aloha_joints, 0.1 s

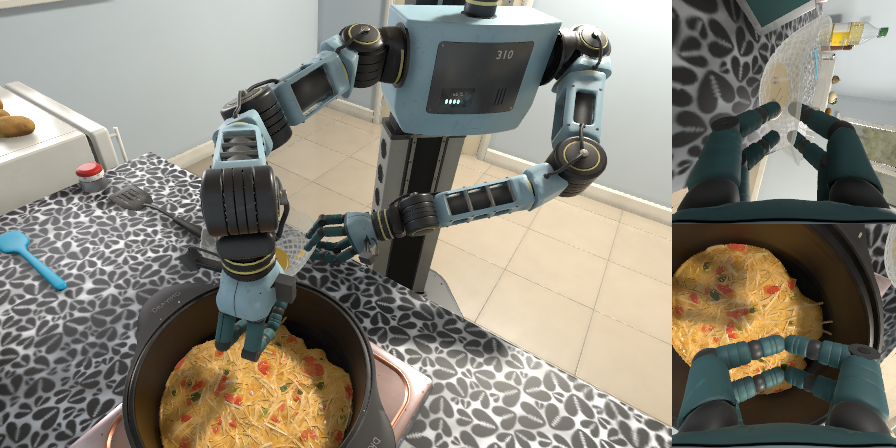R joints 69 53 -50 62 -112 104 29, 546 -455 176, -1 0 -100, -90 44 1, 0, tips 19 -6 108, 19 7 108, -19 7 108, -19 -7 108. L joints 59 -14 -103 72 -85 13 -36, 267 -350 73, -16 -90 -41, -7 -40 91, 7, tips 19 12 130, 19 -11 130, -19 -11 130, -19 11 131. Torso joints 659. Camera 881 -424 635, -76 15 -63, 15 99 4
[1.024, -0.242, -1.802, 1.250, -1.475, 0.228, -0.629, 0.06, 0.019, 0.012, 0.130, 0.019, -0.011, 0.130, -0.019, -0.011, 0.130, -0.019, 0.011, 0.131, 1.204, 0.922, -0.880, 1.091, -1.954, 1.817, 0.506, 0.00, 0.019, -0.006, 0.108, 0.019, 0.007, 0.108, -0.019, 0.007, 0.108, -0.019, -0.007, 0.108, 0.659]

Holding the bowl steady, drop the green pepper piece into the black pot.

[1.014, -0.239, -1.795, 1.251, -1.469, 0.226, -0.647, 0.00, 0.019, 0.005, 0.128, 0.019, 0.000, 0.126, -0.019, 0.000, 0.125, -0.019, 0.000, 0.126, 1.198, 0.887, -0.890, 1.035, -1.971, 1.767, 0.487, 0.00, 0.019, -0.005, 0.108, 0.019, 0.006, 0.107, -0.019, 0.006, 0.107, -0.019, -0.005, 0.107, 0.659]
